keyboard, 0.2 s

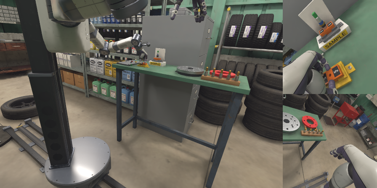R 182 -80 674, 0 100 0, 97 0 22, 96, tips 15 -12 123, 21 106 124, 4 106 125, -13 107 122, -28 104 102. L 28 226 1270, 0 100 -1, -53 -1 -85, 16, tips 17 -23 107, 18 -64 109, 6 -45 62, -10 -43 56, -22 -42 50. Base. Camera 1129, 2 38 93, 100 -5 0

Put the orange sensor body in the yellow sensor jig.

L> z3 thumb 0 5 1 index -1 -7 2
